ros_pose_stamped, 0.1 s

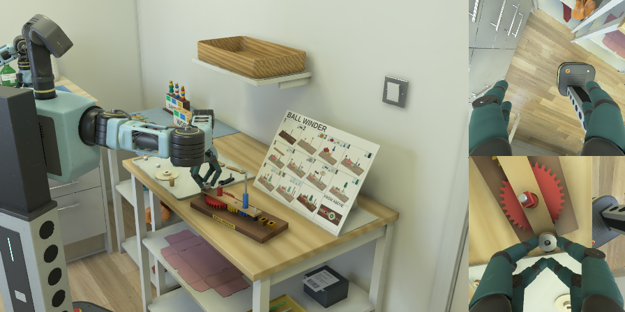R 323 -390 875, 0 -1 -100, -79 62 -1, 21, tips 19 -18 131, 19 20 131, -19 5 130, -19 -5 130. L 301 370 1047, 0 0 -100, 0 -100 0, 112, tips 19 66 131, 19 -66 131, -19 -66 131, -19 66 131. Base. Camera -960 -1182 1620, 81 43 -40, 47 -88 0
right_pose: {position: {x: 0.3231, y: -0.3898, z: 0.8749}, orientation: {x: 0.437, y: -0.899, z: 0.003, w: 0.001}}
right_gripper: {position: 0.0210}
right_thumb: {thumb_x: 0.0185, thumb_y: -0.0177, thumb_z: 0.1307}
right_index: {index_x: 0.0186, index_y: 0.0196, index_z: 0.1313}
right_middle: {middle_x: -0.0186, middle_y: 0.0054, middle_z: 0.1299}
right_ring: {ring_x: -0.0186, ring_y: -0.0051, ring_z: 0.1298}
left_pose: {position: {x: 0.3013, y: 0.3696, z: 1.0467}, orientation: {x: -1.000, y: 0.000, z: 0.000, w: 0.000}}
left_gripper: {position: 0.1117}
left_thumb: {thumb_x: 0.0186, thumb_y: 0.0661, thumb_z: 0.1310}
left_index: {index_x: 0.0186, index_y: -0.0661, index_z: 0.1311}
left_middle: {middle_x: -0.0186, middle_y: -0.0661, middle_z: 0.1311}
left_ring: {ring_x: -0.0186, ring_y: 0.0661, ring_z: 0.1310}
base: {forward: 0.0000, left: 0.0000, turn_left: 0.000}

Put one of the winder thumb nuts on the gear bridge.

right_pose: {position: {x: 0.3308, y: -0.4010, z: 0.8745}, orientation: {x: 0.086, y: -0.996, z: 0.003, w: -0.002}}
right_gripper: {position: 0.0062}
right_thumb: {thumb_x: 0.0185, thumb_y: -0.0036, thumb_z: 0.1258}
right_index: {index_x: 0.0186, index_y: -0.0052, index_z: 0.1204}
right_middle: {middle_x: -0.0186, middle_y: -0.0140, middle_z: 0.1191}
right_ring: {ring_x: -0.0186, ring_y: 0.0142, ring_z: 0.1190}
left_pose: {position: {x: 0.3017, y: 0.3697, z: 1.0465}, orientation: {x: -1.000, y: 0.000, z: 0.000, w: 0.000}}
base: {forward: 0.0000, left: 0.0001, turn_left: 0.000}
